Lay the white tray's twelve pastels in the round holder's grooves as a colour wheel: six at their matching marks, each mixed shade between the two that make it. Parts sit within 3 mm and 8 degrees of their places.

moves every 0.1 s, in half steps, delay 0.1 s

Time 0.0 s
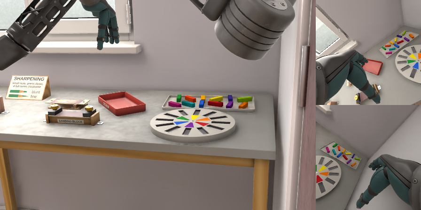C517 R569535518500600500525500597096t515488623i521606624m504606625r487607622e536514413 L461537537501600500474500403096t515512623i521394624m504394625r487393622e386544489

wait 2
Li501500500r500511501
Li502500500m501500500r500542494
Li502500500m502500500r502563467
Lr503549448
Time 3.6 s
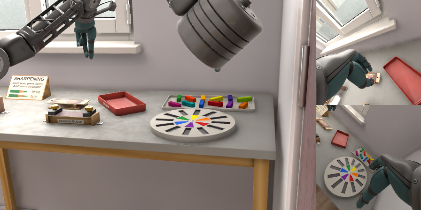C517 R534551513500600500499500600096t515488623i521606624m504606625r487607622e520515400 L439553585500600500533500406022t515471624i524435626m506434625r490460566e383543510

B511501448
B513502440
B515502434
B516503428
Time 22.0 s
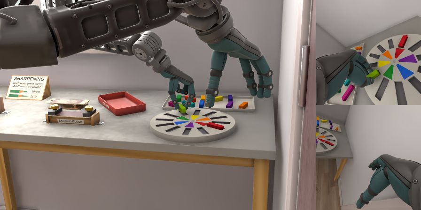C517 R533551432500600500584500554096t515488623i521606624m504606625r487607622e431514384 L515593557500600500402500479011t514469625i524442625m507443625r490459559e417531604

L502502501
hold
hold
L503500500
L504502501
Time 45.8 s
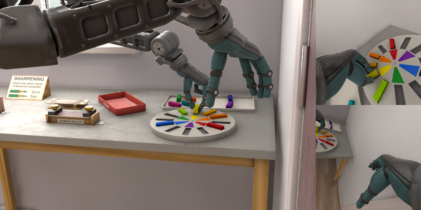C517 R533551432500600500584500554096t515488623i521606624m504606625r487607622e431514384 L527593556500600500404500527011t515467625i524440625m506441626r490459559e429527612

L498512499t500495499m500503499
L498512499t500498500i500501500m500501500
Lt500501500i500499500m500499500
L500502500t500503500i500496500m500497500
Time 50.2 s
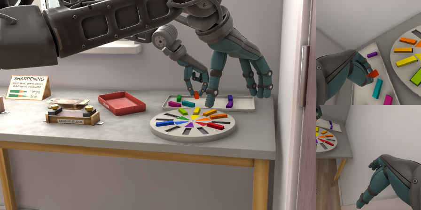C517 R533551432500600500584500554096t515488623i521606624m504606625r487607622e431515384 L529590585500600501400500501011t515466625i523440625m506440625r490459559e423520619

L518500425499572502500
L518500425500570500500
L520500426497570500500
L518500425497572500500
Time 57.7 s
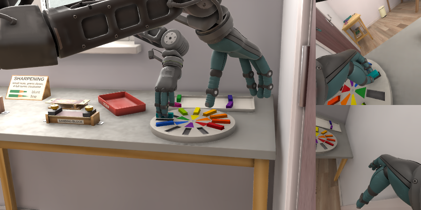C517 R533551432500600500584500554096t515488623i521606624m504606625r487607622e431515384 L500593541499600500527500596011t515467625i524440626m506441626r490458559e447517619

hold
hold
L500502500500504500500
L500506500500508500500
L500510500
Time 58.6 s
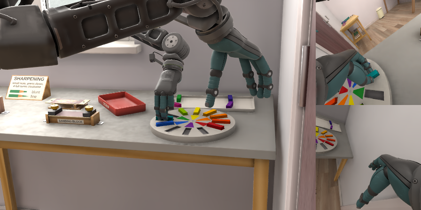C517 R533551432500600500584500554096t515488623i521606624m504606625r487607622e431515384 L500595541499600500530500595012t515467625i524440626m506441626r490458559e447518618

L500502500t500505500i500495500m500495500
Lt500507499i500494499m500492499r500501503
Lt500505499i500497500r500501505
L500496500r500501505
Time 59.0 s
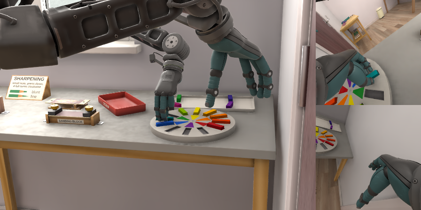C517 R533551432500600500584500554096t515488623i521606624m504606625r487607622e431515384 L500596541500600500530500595021t515471625i524435626m506436626r490458560e448518618

L502490501m500501500
L506478505501496498500t500499500r500501502
L513472513500490500500t500498500
L534474532500474500500
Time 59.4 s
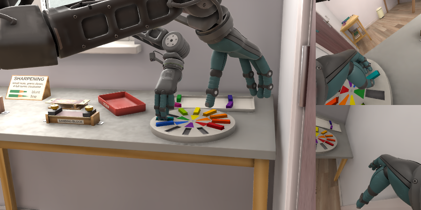C517 R533551432500600500584500554096t515488623i521606624m504606625r487607622e431515384 L500594541500600500529500596025t515474624i524434626m506433625r490460565e447517619

L556484552500456500500
L574492568500440500500
L582498577500432500500
L587500581501428498500
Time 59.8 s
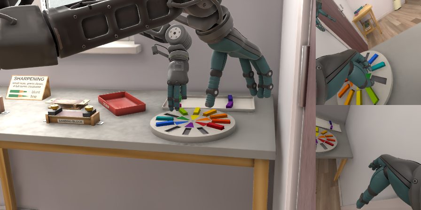C517 R533551432500600500584500554096t515488623i521606624m504606625r487607622e431515384 L511590550499600500501500600023t515472624i524434626m506434625r490460566e444514622

L590500580501428498500e494486511
L590500580500430497500
L590498580500430497500
L587500581501428498500
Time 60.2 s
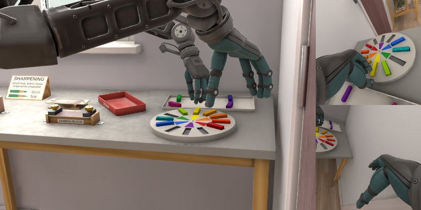C517 R533551432500600500584500554096t515488623i521606624m504606625r487607622e431514384 L527590565499600500457500590023t515472624i524434626m506434625r490460566e443511624

L588500579501428498500
L589504578501428498500
L586506578501430498500
L578514569501436498500
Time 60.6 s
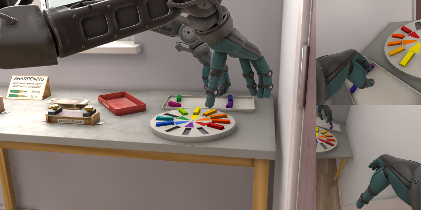C517 R533551432500600500584500554096t515488623i521606624m504606625r487607622e431514384 L545590582500600500418500558023t515472624i524434626m506434625r490460566e446513622

L566518559501446498500
L544516537503464500500
L524510521503482500500
L509506507503492500500
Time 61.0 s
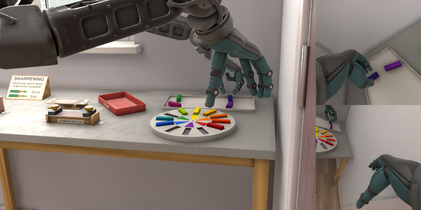C517 R533551432500600500584500554096t515488623i521606624m504606625r487607622e431514384 L560593595500600499402500518023t515472624i524434626m506434625r490460566e452518616

hold
L498502499500500500500
L498500499
hold
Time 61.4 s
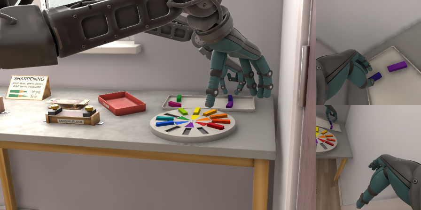C517 R533551432500600500584500554096t515488623i521606624m504606625r487607622e431514384 L562594597500600500401500513023t515472624i524434626m506434625r490460566e453518615

hold
L498506499
L497512500
L497520500
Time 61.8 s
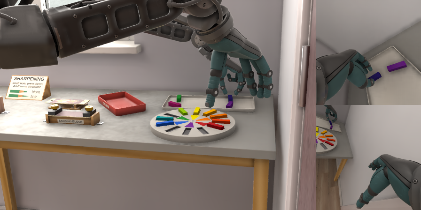C517 R533551432500600500584500554096t515488623i521606624m504606625r487607622e431514384 L562594597500600500401500513023t515472624i524434626m506434625r490460566e453518615

L498522499t500496500i500507499m500505500
L500518497
L500510500t500496500i499506500m500505500
Lt500496500i499504500m500505500
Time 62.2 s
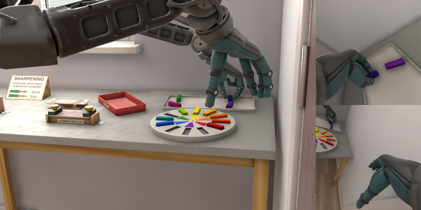C517 R533551432500600500584500554096t515488623i521606624m504606625r487607622e431514384 L562598597500600500401500513015t515469624i524440625m506438625r490460566e453520614

Lt500498500i500503500m500505500
Lt500501500i500499500m500503500
L500502500t500495499i500502499m500501499r500500499
Lt500492498i499503499m500501498r500500497
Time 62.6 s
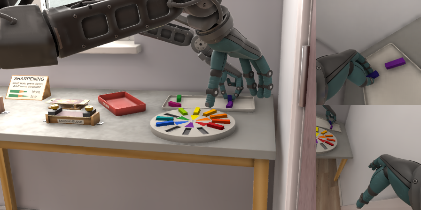C517 R533551432500600500584500554096t515488623i521606624m504606625r487607622e431514384 L562598597500600500401500513013t515470625i524441626m506442626r490460566e454520614

L500500500i499504499m500502499
L500494500m500503499r500500497
L498486499r500500497
L497470495
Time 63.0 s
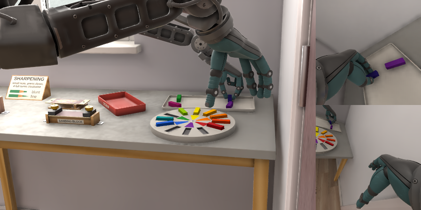C517 R533551432500600500584500554096t515488623i521606624m504606625r487607622e431514384 L562598597500600500401500513011t515468624i523442626m507441626r490460562e454520614

L490460484500504500500
L472464461500510500500r500499499
L454478436500516500500
L438492413500520500500e465498516
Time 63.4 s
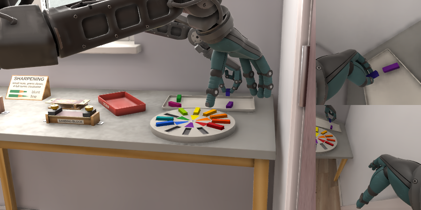C517 R533551433500600500584500554096t515488623i521606624m504606625r487607622e431514384 L558591592500600500402500517011t515468624i523442626m507441626r490459560e450518617

L430498402499524502500t501494499r500499499
L428500398499526502500
L426500396499526502500
L426502396500526500500
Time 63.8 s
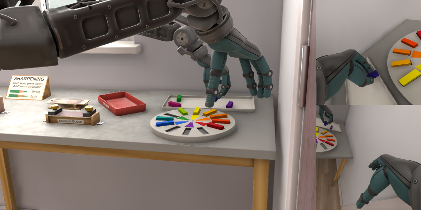C517 R533551433500600500584500554096t515488623i521606624m504606625r487607622e431515384 L545590574500600500405500532011t515468625i523442626m507441626r490458559e443518619

L428500398500526500500
L428500398499526502500
L426500396499524502500
L426502396499524502500
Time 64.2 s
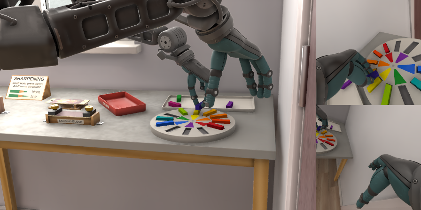C517 R533551432500600500584500554096t515488623i521606624m504606625r487607622e431515384 L528590550500600500414500551011t515468625i523442626m507441626r490458559e438521617

L426502396500526500500
L429502399500526500500
L434504405499524502500
L447512425499518502500
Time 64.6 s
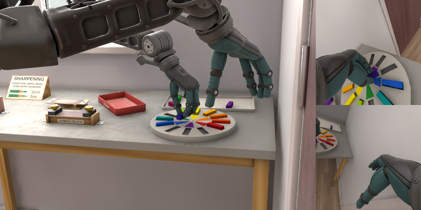C517 R533551432500600500584500554096t515488623i521606624m504606625r487607622e431515384 L513590529500600501424500565011t515468625i523442626m507441626r490458559e435526612

L462516448500512500500
L478516473500508500500
L493510489
hold
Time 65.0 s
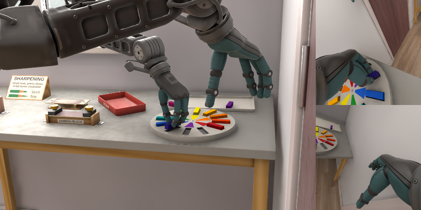C517 R533551432500600500584500554096t515488623i521606624m504606625r487607622e431515384 L506593519500600500430500571011t515468625i523442626m507441626r490458559e434530608

hold
hold
L500502500500496500500
L502506501500492500500
L500510500
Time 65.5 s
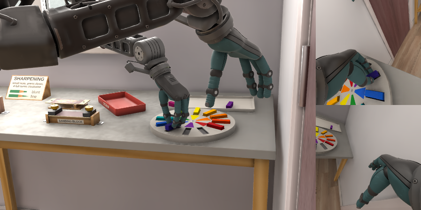C517 R533551432500600500584500554096t515488623i521606624m504606625r487607622e431515384 L506594520500600500429500571011t515468625i523442626m507441626r490458559e434530607

L500510500t501495498i500503499m500502499
L500508500t500498500i500501500m500501500
L500506500t500501500i500499500m500499500
Lt500503500i500497500m500497500
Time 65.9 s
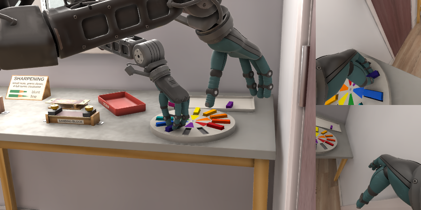C517 R533551432500600500584500554096t515488623i521606624m504606625r487607622e431515384 L506596520500600500427500569012t515469625i524441626m507441626r490458559e433531606

Lt500505500i500495500m500494500
Lt500506500i500493500m500494500r500501503
Lr500501505
L498496499r500501505
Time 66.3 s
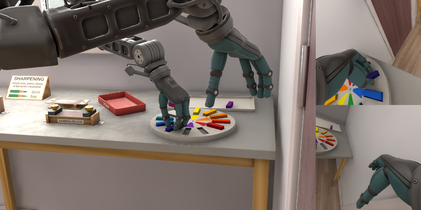C517 R533551432500600500584500554096t515488623i521606624m504606625r487607622e431515384 L506596520500600500427500569023t515474625i524436626m507435626r490459561e433531606

L500490500t500500499r500500504
L501480508500498500500t500498500r500500502
L502472520500496500500i500501500
L504474546500490500500t500498500
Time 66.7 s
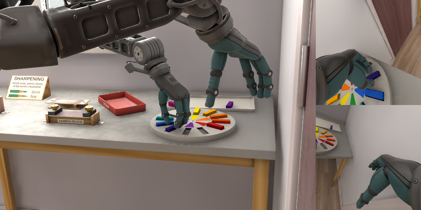C517 R533551432500600500584500554096t515488623i521606624m504606625r487607622e431515384 L506593521500600500427500568025t515474624i524433626m507434626r490459565e433530607

L509484576500484500500
L509494601500478500500e471452553
L511498615500476500500
L512500621500474500500
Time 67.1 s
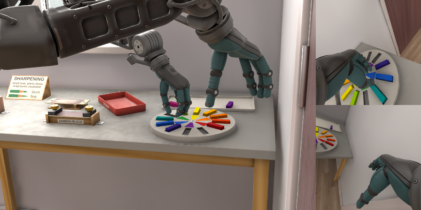C517 R533551432500600500584500554096t515488623i521606624m504606625r487607622e431515384 L508590537500600500419500559023t515472624i524434626m507434626r490459566e429524615

L513500622500474500500
L512500621501474498500
L513498622501474498500
L512500621500474500500
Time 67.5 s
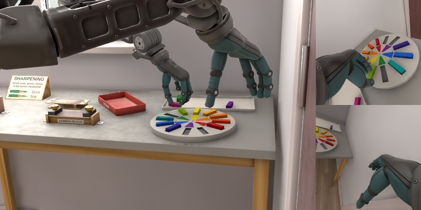C517 R533551432500600500584500554096t515488623i521606624m504606625r487607622e431515384 L510590559500600500411500545023t515472624i524434626m507434626r490459566e422512625

L513500622500474500500
L512502621500474500500
L510506620500474500500
L512512608500476500500
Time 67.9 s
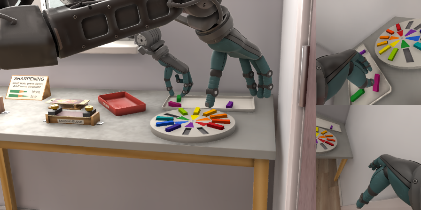C517 R533551432500600500584500554096t515488623i521606624m504606625r487607622e431515384 L513590584500600500404500527023t515472624i524434626m507434626r490459566e418501631

L510518591503480500500
L506514561503488500500
L501510531500494500500
L500504513
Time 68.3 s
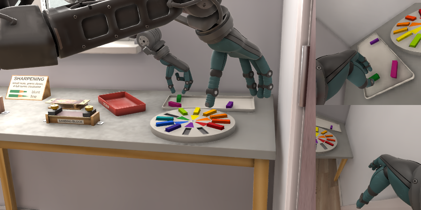C517 R533551432500600500584500554096t515488623i521606624m504606625r487607622e431515384 L515593604500600500401500513023t515472624i524434626m507434626r490459566e418498633

L500502503
hold
hold
L502508501
L502514501
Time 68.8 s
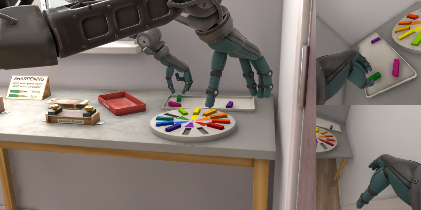C517 R533551432500600500584500554096t515488623i521606624m504606625r487607622e431515384 L515593605500600500401500513023t515472624i524434626m507434626r490459566e418497633

L502520501
L500522500t500495500i500506500m500506500
L500518500
L500512500i500506500m500506500
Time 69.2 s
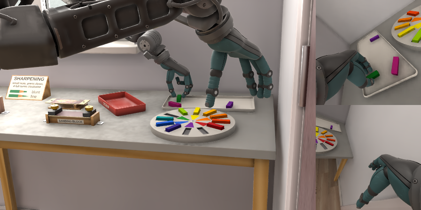C517 R533551432500600500584500554096t515488623i521606624m504606625r487607622e431515384 L515597605500600500401500513021t515471624i524436626m507435626r490459566e418500632

Lt500496500i500506500m500506500
Lt500501500i500502500m500506500
Lt500497499i499502499m499502499
Lt501492498i499503499m499501498r500500498
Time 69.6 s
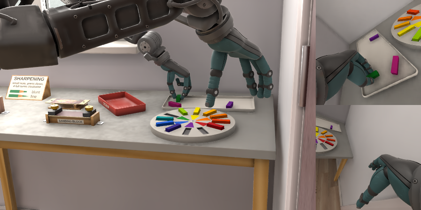C517 R533551432500600500584500554096t515488623i521606624m504606625r487607622e431515384 L515599605500600500401500513012t515469625i524442626m507442626r490459566e419501631

Lr500500497
Lt501492498i500504499m500503499
L500494500r500500497
L498484499500498500500r500500497
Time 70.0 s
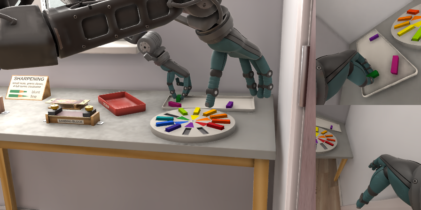C517 R533551432500600500584500554096t515488623i521606624m504606625r487607622e431515384 L515599605500600500401500513011t515468624i524442626m506441626r490459563e419501631

L501468493500496500500
L498458480502492501500r500499498
L493464451502478501500
L486478420500464500500e475542473
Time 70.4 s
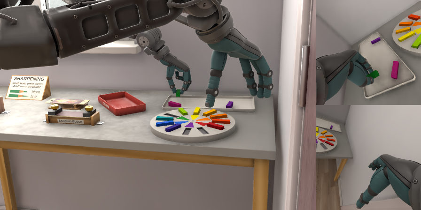C517 R533551433500600500584500554096t515488623i521606624m504606625r487607622e431515384 L515592603500600501400500508011t515468624i524442626m506441626r490459559e417499632

L481492394500452500500e475578447
L482498384501444498500e478604422
L482502377501440498500
L481502376500442500500
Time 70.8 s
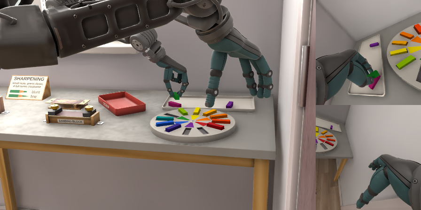C517 R533551433500600500584500554096t515488623i521606624m504606625r487607622e431514384 L511590581500600500404500472011t515468624i524442626m506441626r490458559e412513622

L481504378500444500500
L482506387502446501500e508586369
L485512409502456501500e511562392
L491516437501470498500e510538422
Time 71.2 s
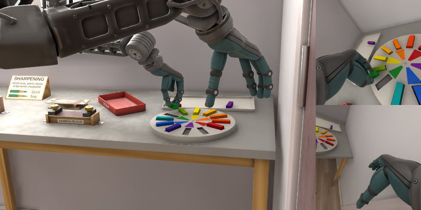C517 R533551432500600500584500554096t515488623i521606624m504606625r487607622e431514384 L507591557500600500422500437011t515468624i524442626m506441626r490458559e411534596

L493516469501484498500
L497510488
hold
L500502500
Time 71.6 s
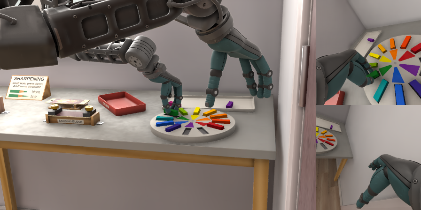C517 R533551432500600500584500554096t515488623i521606624m504606625r487607622e431515384 L506593551501600500429501429011t515468624i524442626m506441626r490458559e412539585

hold
hold
L502502504499496502500
L503504505499494502500
L503508502
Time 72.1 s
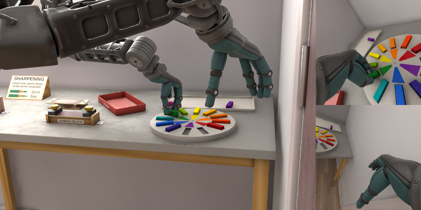C517 R533551432500600500584500554096t515488623i521606624m504606625r487607622e431515384 L506594551500600500430500429011t515468624i524442626m506441626r490458559e412539585

L502512501t500495499m500503499
L500510500t500498500i500501500m500501500
L500504500t500501500i500499500m500499500
Lt500503500i500496500m500497500
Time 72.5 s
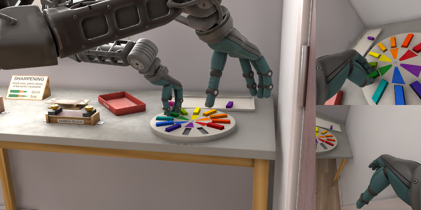C517 R533551432500600500584500554096t515488623i521606624m504606625r487607622e431515384 L507596552500600500431500427012t515468625i524442626m506441626r490458559e413540584

Lt500505500i500494500m500495500
Lt500506499i500491499m500493499r500501503
Lt500502499i500495499r500501505
L500496500m500498500r500501505
